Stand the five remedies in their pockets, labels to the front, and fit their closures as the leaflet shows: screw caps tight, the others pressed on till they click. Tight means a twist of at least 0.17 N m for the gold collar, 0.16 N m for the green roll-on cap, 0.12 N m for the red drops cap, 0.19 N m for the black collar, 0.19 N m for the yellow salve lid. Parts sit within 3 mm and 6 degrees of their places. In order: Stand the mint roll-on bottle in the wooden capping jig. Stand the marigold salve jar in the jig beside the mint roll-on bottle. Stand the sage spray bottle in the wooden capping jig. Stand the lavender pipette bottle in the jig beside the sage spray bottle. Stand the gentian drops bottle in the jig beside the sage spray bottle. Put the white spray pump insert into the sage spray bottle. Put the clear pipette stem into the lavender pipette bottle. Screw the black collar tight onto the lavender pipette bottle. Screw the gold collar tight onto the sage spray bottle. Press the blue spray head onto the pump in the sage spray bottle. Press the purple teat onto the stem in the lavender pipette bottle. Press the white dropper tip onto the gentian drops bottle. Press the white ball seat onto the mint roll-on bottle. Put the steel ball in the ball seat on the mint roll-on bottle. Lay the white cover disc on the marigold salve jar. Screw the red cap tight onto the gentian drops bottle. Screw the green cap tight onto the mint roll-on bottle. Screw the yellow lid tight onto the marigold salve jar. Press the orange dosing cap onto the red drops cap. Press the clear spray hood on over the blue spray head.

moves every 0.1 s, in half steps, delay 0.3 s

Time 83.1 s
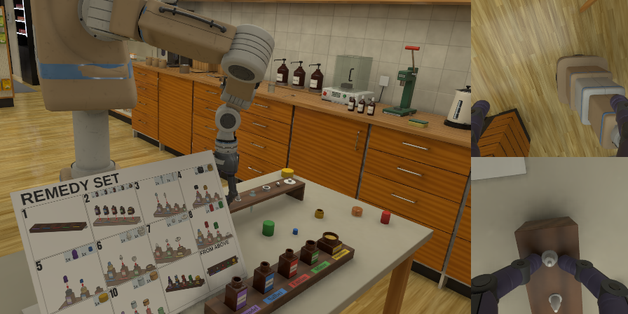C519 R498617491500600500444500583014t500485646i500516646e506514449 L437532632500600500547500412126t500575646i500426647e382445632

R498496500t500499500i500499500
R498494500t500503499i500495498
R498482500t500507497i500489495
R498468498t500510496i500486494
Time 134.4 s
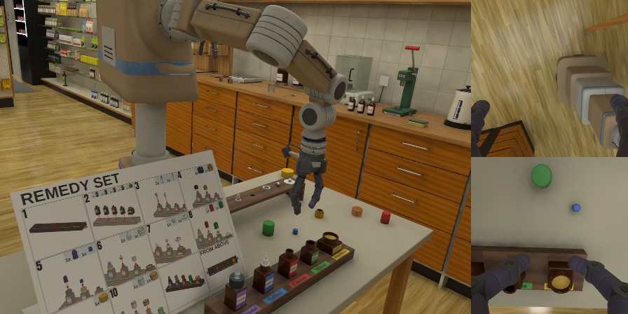C519 R550607469500600500573500568041t500471646i500528646e519505439 L471532666500600500548500412126t500575646i500426647e417445666

hold
R502504511500490500500
R509512526500480500500
R516522542500466500500
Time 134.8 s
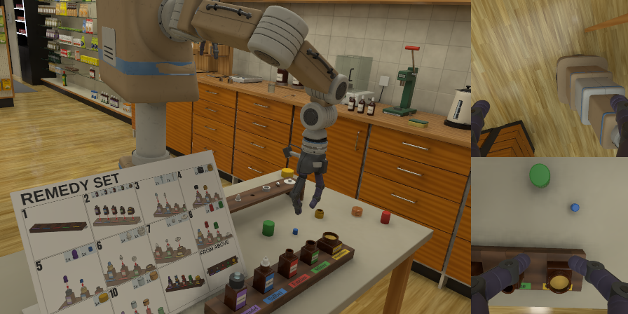C519 R551607470500600500573500568041t500471646i500528646e519505439 L472532666500600500548500412126t500575646i500426647e417445666

R523530556500454500500
R532538574500450498500
R538540587500450498500
R542536596500448498500
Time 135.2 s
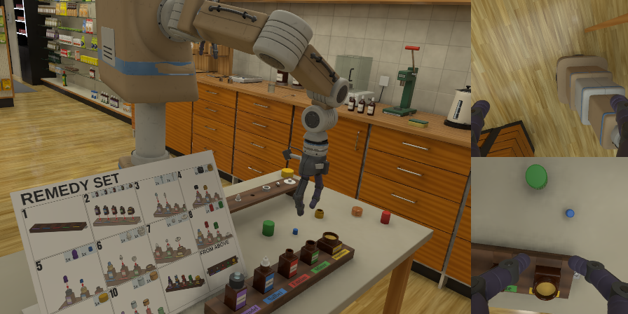C519 R555612478499600500554501584041t500471646i500528646e526509447 L472532666500600500548500412126t500575646i500426647e417445666

R543528599500448498500
R540516594500448498500
R533506580498450498500e530508592
R528506565498454498500
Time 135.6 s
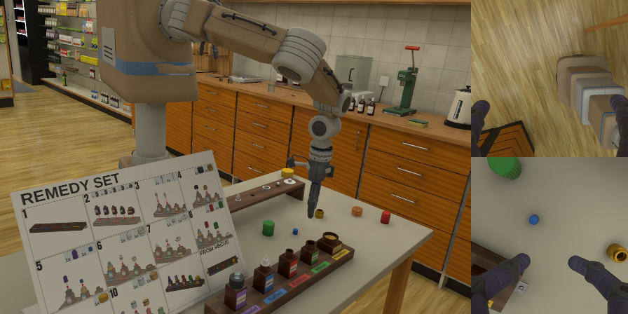C519 R565621498499600500518500598041t500471646i500528646e537516466 L472532666500600500548500412126t500575646i500426647e417445666

R521510549500460498500
R511514529500476498500
R504516511500490498500
hold
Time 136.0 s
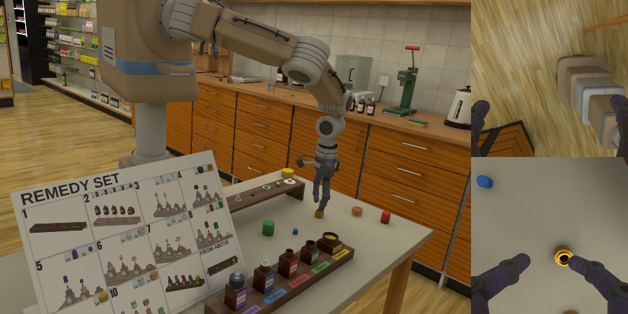C519 R571623512499600500486500599041t500471646i500528646e541518483 L472532666500600500548500412126t500575646i500426647e417445666

R498500500
hold
hold
hold
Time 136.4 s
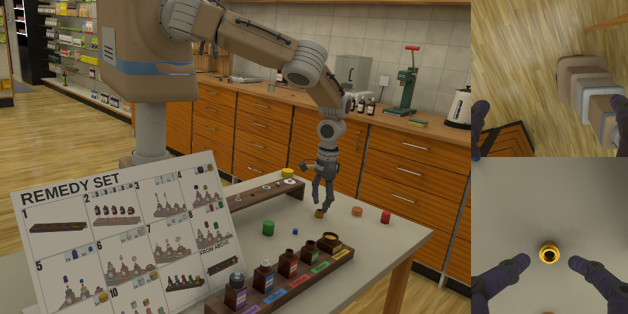C519 R572626514500600500478500598041t500471646i500528646e541520485 L472532666500600500548500412126t500575646i500426647e417445666

hold
hold
R496498497
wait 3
R500508500t500501500i500498500
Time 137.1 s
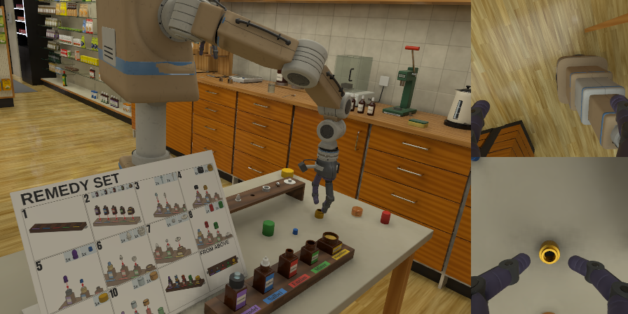C519 R572626514500600500478500598041t500471646i500528646e541520485 L472532666500600500548500412126t500575646i500426647e417445666

R500518500t500507499i500490498
R500524500t500502500i500497500
R498524500t500507499i500490498
R498516500t500503501i500498502
R496508497t500503500i500498501
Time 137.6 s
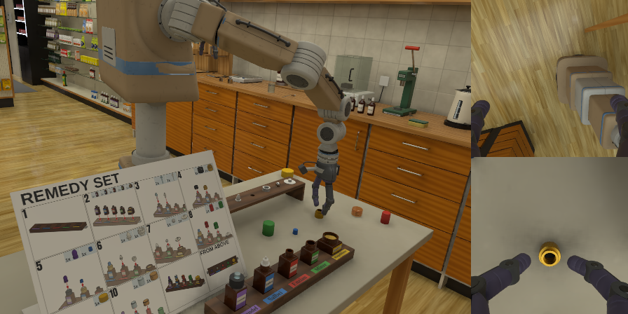C519 R573629514500600500478500598032t500475645i500523645e541523488 L472532666500600500548500412126t500575646i500426647e417445666

Rt500499501i500502501
Rt500506498i500491497
Rt500513496i500481493
Rt500517494i500477491
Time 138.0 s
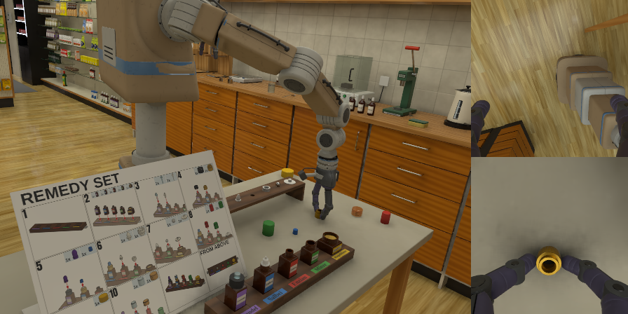C519 R573633514500600500478500598026t500478646i500521647e540525489 L472532666500600500548500412126t500575646i500426647e417445666

Rt500515494
R498492500t500515494i500478491
R496480499500498500500
R495466497500496500500
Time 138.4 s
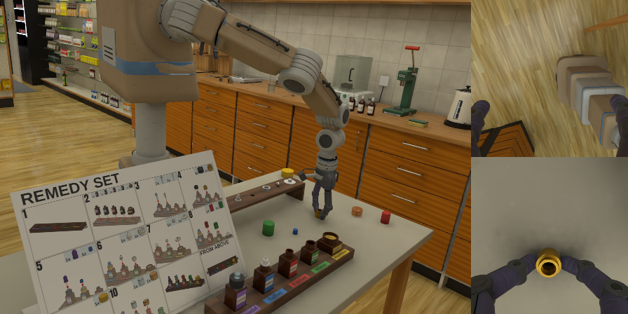C519 R573633514500600500478500598021t500480645i500518646e540525489 L472532666500600500548500412126t500575646i500426647e417445666

R489448485500486500500
R483430472500474500500
R473420450500458502500
R463418429500444502500e490434416
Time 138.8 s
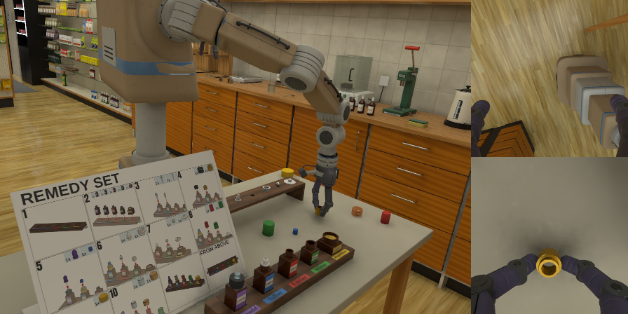C519 R572626513501600500473500596021t500480645i500518646e541520484 L472532666500600500548500412126t500575646i500426647e417445666

R452428413500436502500
R446438403500432502500
R443450397500430502500
R442462394498430502500
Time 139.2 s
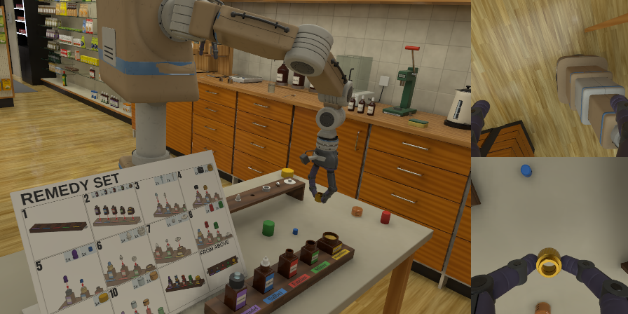C519 R566612502501600500444500583021t500480645i500518646e538507465 L472532666500600500548500412126t500575646i500426647e417445666

R442474392498430502500
R442482392500432502500
R440488392500432502500
R440492392498432500500
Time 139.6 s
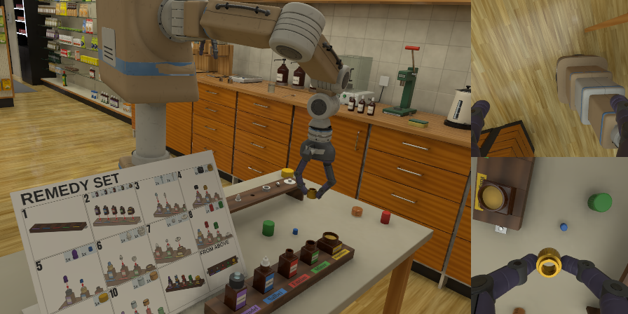C519 R555602480501600500410501544021t500480645i500518646e523502443 L472532666500600500548500412126t500575646i500426647e417445666

R442496394498432500500
R440498392500430502500
R442498392500430500500e408504469
R443498397498432500500
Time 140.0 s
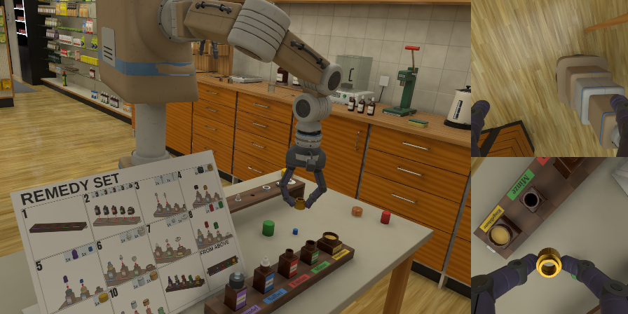C519 R542600456500600500400500495021t500480645i500518646e502503428 L472532666500600500548500412126t500575646i500426647e417445666

R448498406498434500500
R452498415498436500500
R461504431498446500500
R470512447498460500500e484498497
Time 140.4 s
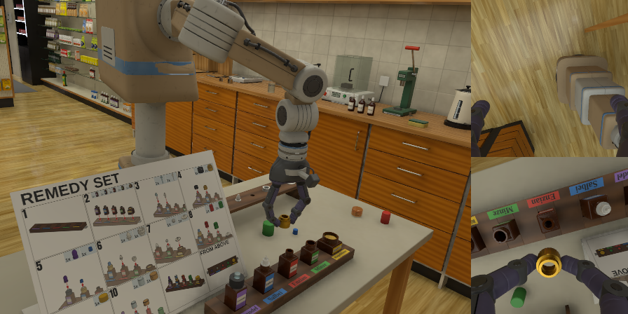C519 R529601430500600501419500442021t500480645i500518646e484502423 L472532666500600500548500412126t500575646i500426647e417445666

R482516468500478500500
R491516486
R495508495498498498500
R496500499
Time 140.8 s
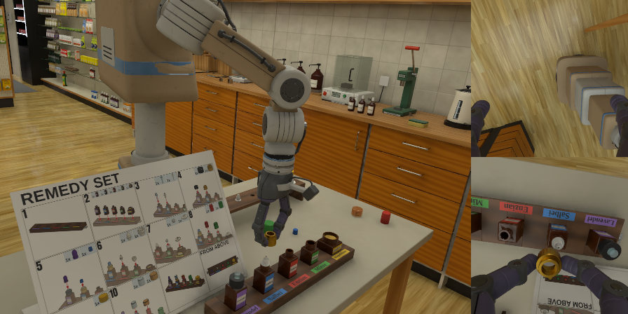C519 R523603419500600500439500421021t500480645i500518646e480501422 L472532666500600500548500412126t500575646i500426647e417445666

hold
hold
R498498502
hold
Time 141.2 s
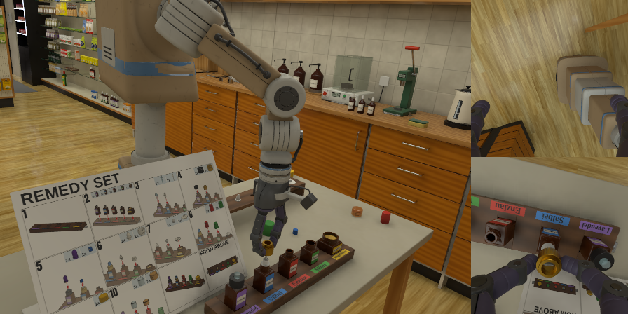C519 R523605418500600500441500420021t500480645i500518646e480501422 L472532666500600500548500412126t500575646i500426647e417445666

R498500502
R497504504
R497510505
R497516504
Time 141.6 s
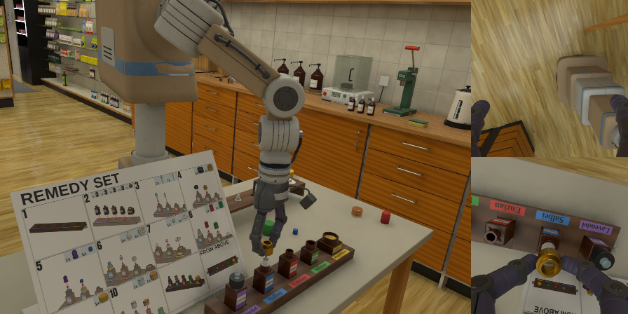C519 R523605418500600500441500420021t500480645i500518646e480501422 L472532666500600500548500412126t500575646i500426647e417445666

R498522502500500500500
R498528500
R498526500
R498518502500500500500
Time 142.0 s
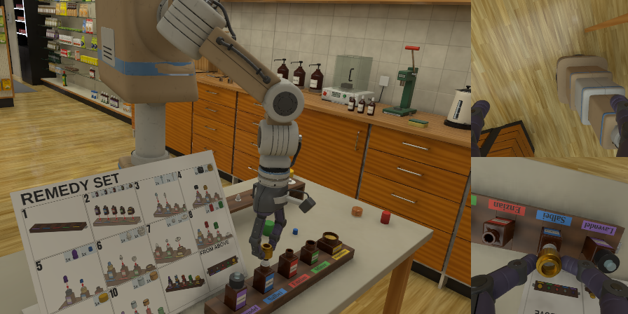C519 R522609418500600500441500420021t500480645i500518646e482502423 L472532666500600500548500412126t500575646i500426647e417445666

R498508502500518500500e500512502
R496502501500550500500e492516500
R496500501500580500500
R496500501500602500500e482524500
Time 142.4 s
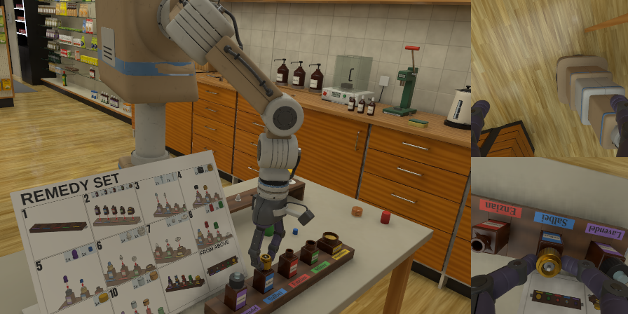C519 R523614418500600500436500423021t500481645i500518645e484505423 L472532666500600500548500412126t500575646i500426647e417445666

R498500502500614500500
R497500504500614500500
R495500503500616500500e485532503
R495500503500618500500
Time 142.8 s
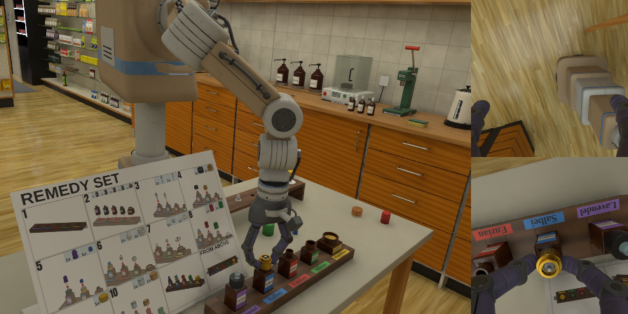C519 R523614418500600500402500482021t500481645i500518645e481509423 L472532666500600500548500412126t500575646i500426647e417445666

R498502502500616500500e482534507
R498502502500616500500
R497500504500616500500
R496500501500616500500e488536510
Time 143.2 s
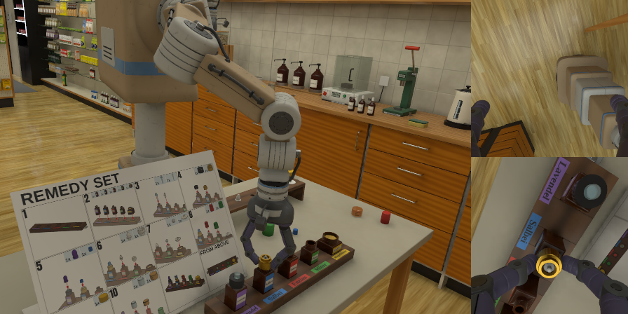C519 R523614418500600500416500554021t500481645i500518645e478515424 L472532666500600500548500412126t500575646i500426647e417445666

R498502502502616500500e494524507
R498502502502614500500e502508502
R498500502500616500500e500506502
R498500502500618500500e502500500
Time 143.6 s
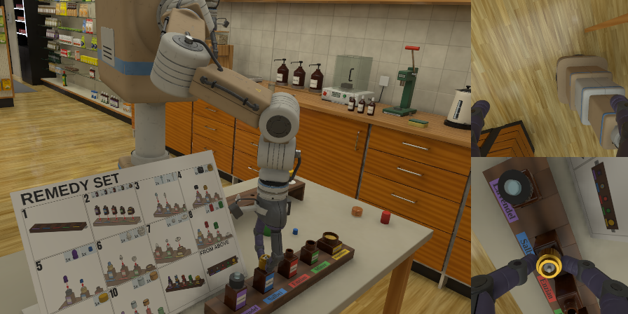C519 R523614419500600500498500600021t500481645i500518645e476521425 L472532666500600500548500412126t500575646i500426647e418445666

R498502502500618500500e502498500
R498502502500618500500
R496500501500614498500e500504500
R496500499500614498500e500498498
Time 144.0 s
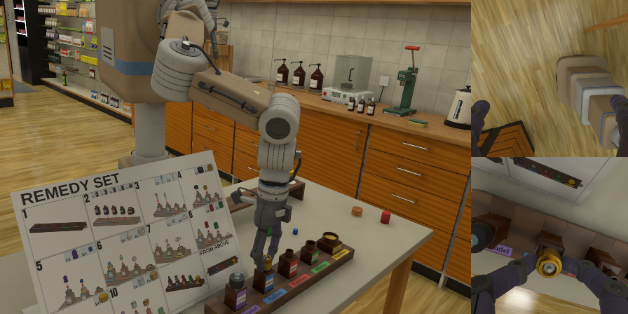C519 R523614419500600500567500574021t500481645i500518645e476521425 L472532666500600500548500412126t500575646i500426647e418445666

R496502499502616500500e502502500
R498500502502618500500e502500500
R498500502500618500500e502498500
R496502499500616500500
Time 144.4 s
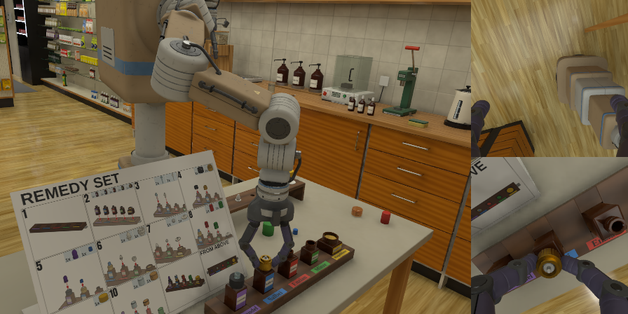C519 R523614418500600499600500498021t500481645i500518645e476522426 L472532666500600500548500412126t500575646i500426647e417445666

R496502499500600498500
R496500501500572498500
R496500501500544500500
R498500502500520500500
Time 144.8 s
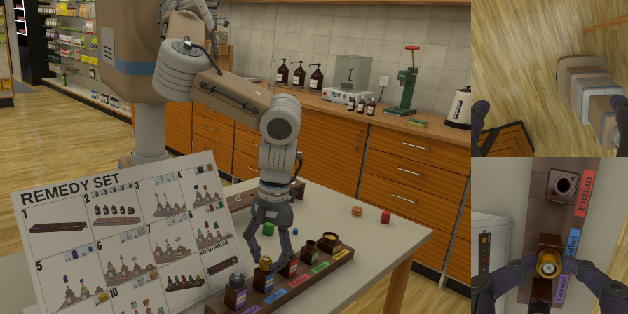C519 R523615418500600500564500423021t500481645i500518645e476523426 L472532666500600500548500412126t500575646i500426647e417445666

hold
R496500501
hold
R496500501500498500500t500507497i500488496
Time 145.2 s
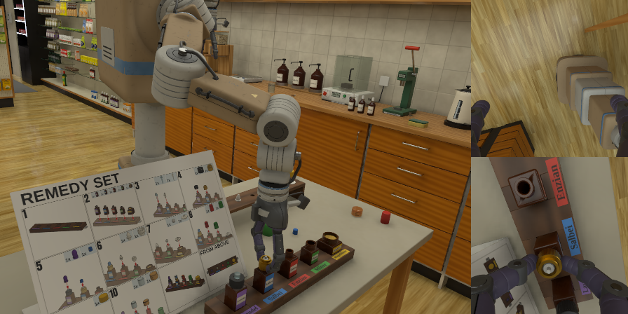C519 R523614418500600500540500408021t500481645i500518645e475525427 L472532666500600500548500412126t500575646i500426647e418445666

R496500501500496500500t500499500i500499500
R496500501500496500500t500498500i500502500
Rt500497500i500503500
R496500501500482500500
R498498502500452500500
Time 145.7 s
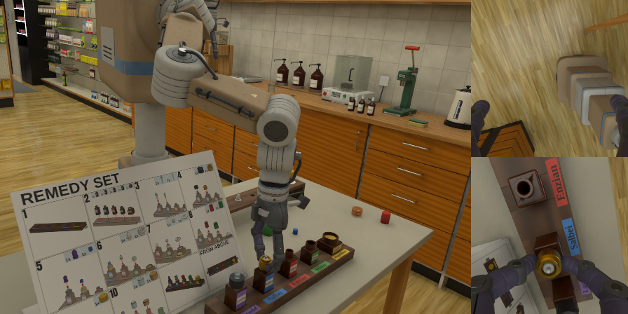C519 R523615418500600500542500409023t500479645i500519646e475525427 L472532666500600500548500412126t500575646i500426647e417445666

R498494502500424500500
R498494502500406500500i500501500
R496496501500396500500t500499501i500502501
R498496502500394500500i500503501
